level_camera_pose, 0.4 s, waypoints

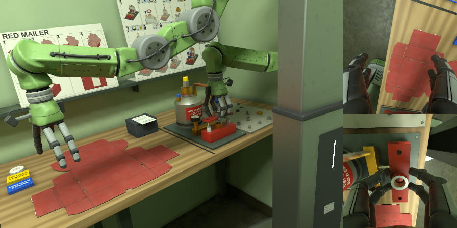R 153 360 1008, 0 100 0, 58 0 -82, 34, tips 19 -25 146, 18 25 146, -18 25 146, -18 -26 145. L -345 279 619, 0 100 0, -74 0 68, 126, tips 18 74 147, 18 -74 147, -18 -74 147, -18 74 147. Base. Camera 458, -4 31 95, 99 12 0
R538590502500600500558500418034t500500500i500500500m500500500r500500500 L414570405500600500426500568126t500500500i500500500m500500500r500500500 B500500500

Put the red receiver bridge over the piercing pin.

R538593502500600500558500418019t500515495i500477492m500477492r500523492
